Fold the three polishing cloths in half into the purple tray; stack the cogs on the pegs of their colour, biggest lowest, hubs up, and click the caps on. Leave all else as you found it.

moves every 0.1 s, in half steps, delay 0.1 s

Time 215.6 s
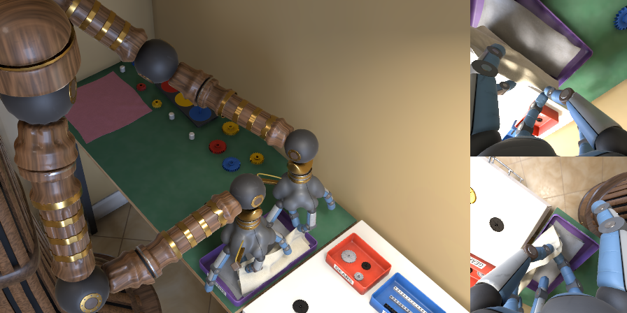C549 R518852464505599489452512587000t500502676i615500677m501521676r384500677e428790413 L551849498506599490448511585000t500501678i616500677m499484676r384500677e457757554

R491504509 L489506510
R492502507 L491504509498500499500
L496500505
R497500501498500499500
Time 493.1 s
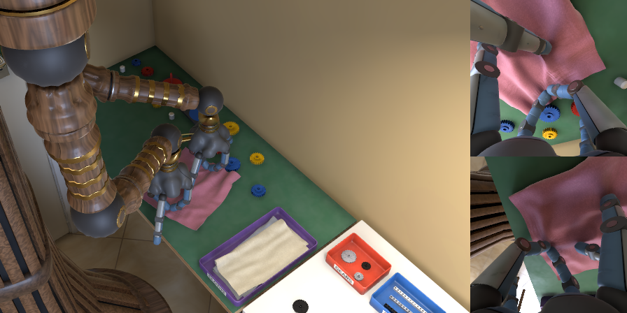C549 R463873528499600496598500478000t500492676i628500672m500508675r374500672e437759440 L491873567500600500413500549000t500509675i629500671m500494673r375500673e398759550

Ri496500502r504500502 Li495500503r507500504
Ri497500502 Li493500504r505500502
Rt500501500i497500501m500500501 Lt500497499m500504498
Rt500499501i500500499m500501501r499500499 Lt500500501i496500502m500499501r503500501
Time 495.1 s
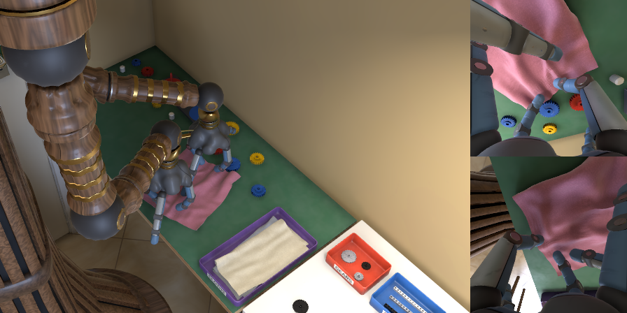C549 R463870528499600496598500478033t500473679i646500658m500526679r354500657e437759438 L491870567500600500413500549034t500527679i644500659m500474679r354500658e396759547

hold
hold
R499500497 L497502501
R502502496500502500500 L496504500500502500500
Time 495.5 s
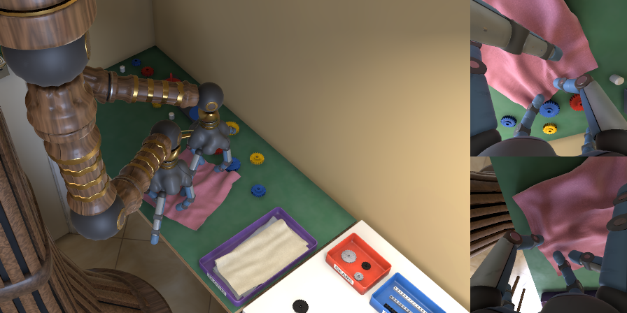C549 R463870528499600496598500478033t500473679i646500658m500527679r354500657e437759438 L491870567500600500413500549034t500527679i646500657m500474679r354500658e396759547

R502506496500504500500 L496506500
R501506498501504498500 L495508502500502500500
R499506497501504498500 L495508502
R499508497 L496506500
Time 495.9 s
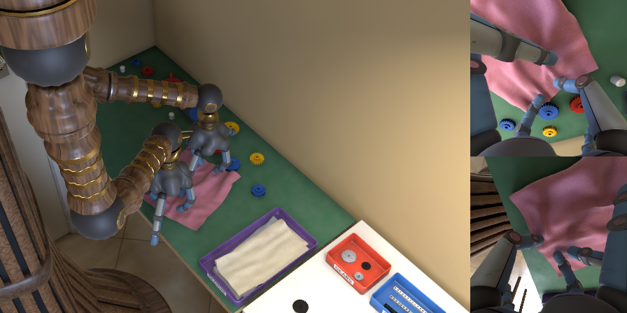C549 R463872528499600496597500475033t500473679i646500658m500527679r354500657e437759439 L490872567500600500414500550034t500527679i646500657m500474679r354500658e396759548

R499506497 L498504499
R499502497 L499504497
R501502498
hold
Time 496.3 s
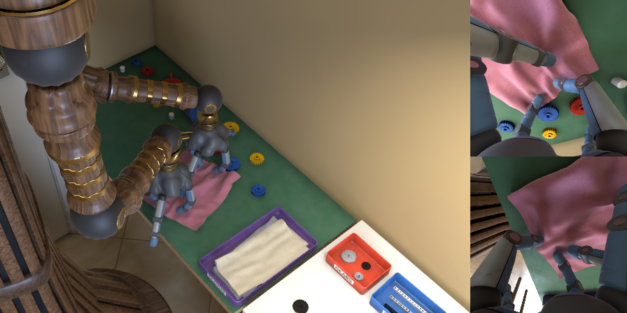C549 R463873528499600497597500475033t500474679i646500658m500527679r354500657e437759439 L490873567500600500414500550034t500527679i646500657m500473679r354500658e397759548

hold
L498502499
R499504497
L499504497
R499506497
Rt500499501
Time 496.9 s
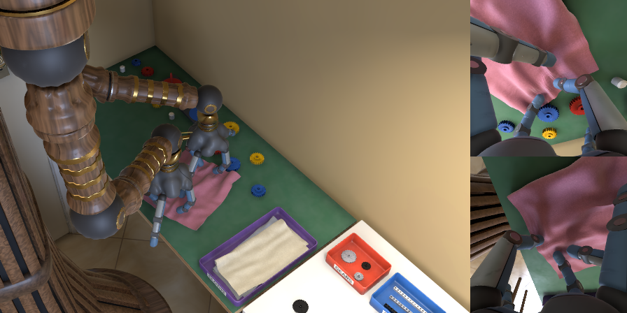C549 R463873528499600497597500475033t500474678i646500658m500527679r354500657e437759439 L490873567500600500414500550034t500527679i646500657m500473679r354500658e397759549

hold
hold
Rm500500501
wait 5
Lt500499499
Rt500501500m500497499 Lt500498499m500502499
Rt500506498i498500502m500490496r504500504 Lt500493497i496500504m500509496r503500503
R499504497t500511495i494500505m500484492r507500506 L496504498t500489495i493500506m500515493r507500506
R501504498t500512494i490500508m500484491r508500506 Lt500489495i493500506m500516492r507500506
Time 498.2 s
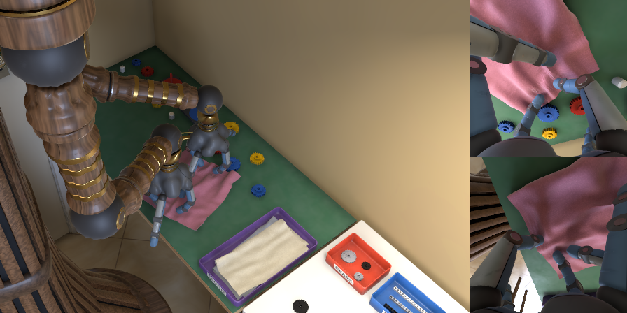C549 R463873528499600497597500475030t500474678i646500658m500524678r355500658e437759439 L490873567500600500414500550029t500525678i646500658m500476678r355500658e397759549

R501504498t500508496m500490495r508500506 L499502497i492500506m500510495r508500506
R499498497t500492505i506500495m500512507r494500495 L498498499i492500506r508500506
Rt500490506 Li492500506m500502500r508500506
Lt500499500i492500505r508500505
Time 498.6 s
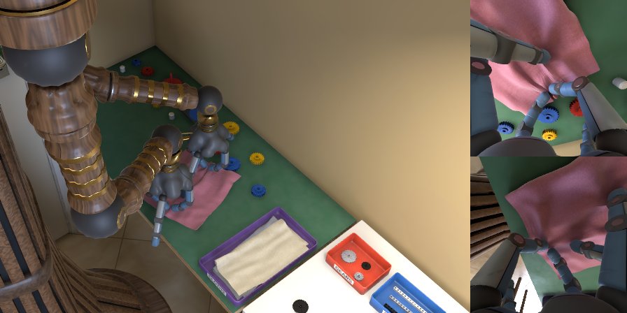C549 R463873528499600496597500475008t500484675i638500664m500512672r362500664e437759439 L490874568500600500414500551004t500514673i636500666m500490671r364500666e397759549

Li492500505r508500505
R498502499 Lt500498500i492500505m500502499r506500504
Rt500496502m500504502 Li492500505m500501500r507500504
Rt500495502 Lt500502502i493500504m500497502r505500503
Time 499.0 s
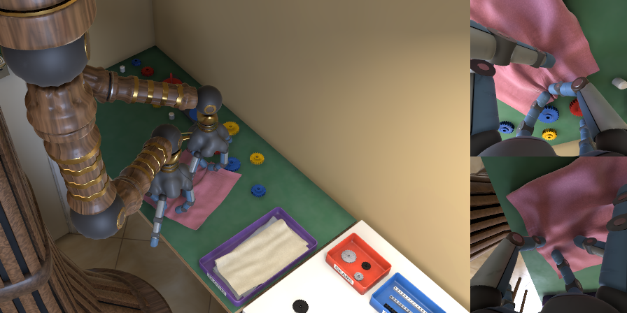C549 R463873528499600497597500475024t500478678i646500658m500522678r355500658e437759439 L489873567500600500414500550002t500513673i628500671m500491671r373500672e397759549

Rm500505502 Lt500504503i496500502m500494504r503500501
Rt500495502 Lt500505504i499500500m500493505
Rt500495502m500506502 Lt500504503i502500498m500494504r498500499
Rt500495502 Li506500496m500496503r495500497
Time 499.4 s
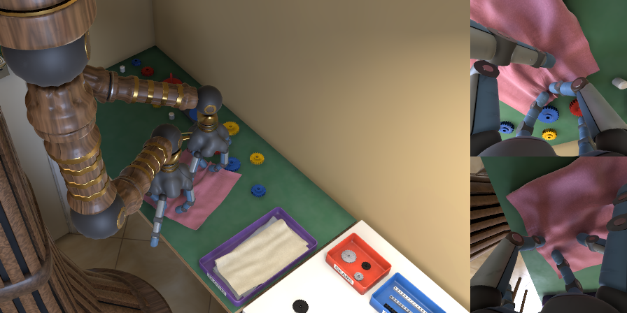C549 R463873528499600497597500475025t500477678i646500658m500522678r355500658e437759439 L490873568500600500414500550009t500516676i620500675m500487674r378500675e397759549

Rt500495502 Li510500494m500497502r492500495
Rm501505503 Li511500494r491500494
Rt500495503m501505503 Lt500503502i511500494m500498501r490500493
Li508500494r491500494
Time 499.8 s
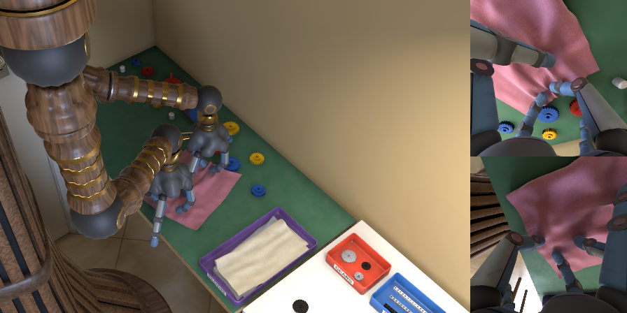C549 R463873528499600497597500475027t500477678i646500658m500524678r355500658e437759439 L490873568500600500414500550013t500516676i627500671m500484677r372500671e397759549

Rm501506503 Li506500495m500497502r493500495
Rt500494502 Lt500504502i505500496r495500496
R497500496 L498498499t500507502i505500496m500494502r496500497
R497496496t500491502m501509502 L496494498t500512502i506500496m500488502r494500495
